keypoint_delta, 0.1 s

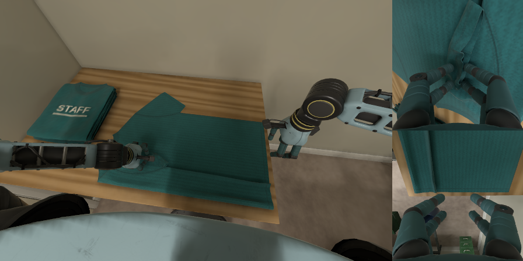R 272 464 228, 0 100 0, 14 1 99, 44, tips 19 -30 131, 19 30 131, -19 30 131, -19 -30 131. L -223 594 247, 5 92 38, -13 39 -91, 17, tips 19 18 129, 19 -15 128, -19 -15 128, -19 14 128. Base. Head 8 58. Camera 1425, 0 85 53, 100 0 0

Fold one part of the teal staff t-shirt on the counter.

R500500500499500495500500504t500500500i500500500m500500500r500500500 L499502497501497510499505490t500494499i500507499m500507499r500493499 B500500500 E501500
